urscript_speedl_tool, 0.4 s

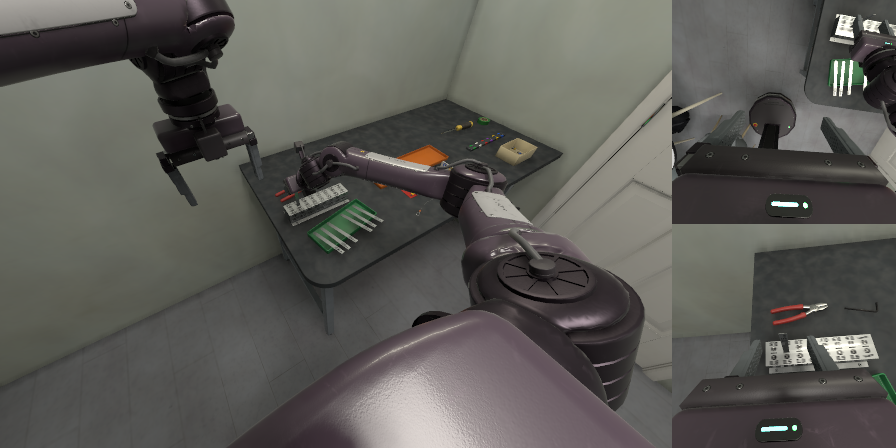R -127 524 616, -37 71 60, 85 0 53, 65. L -195 282 334, 0 100 0, 82 0 58, 110. Camera 680, 0 76 65, 100 0 0

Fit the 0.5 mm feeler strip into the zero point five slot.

speedl(in_tool([0.001, 0.000, -0.169, 0.00, 0.00, 0.00]), a=5) # right
rq_move(71) # right
speedl(in_tool([-0.001, 0.000, -0.001, 0.00, 0.00, 0.00]), a=5) # left
rq_move(0) # left
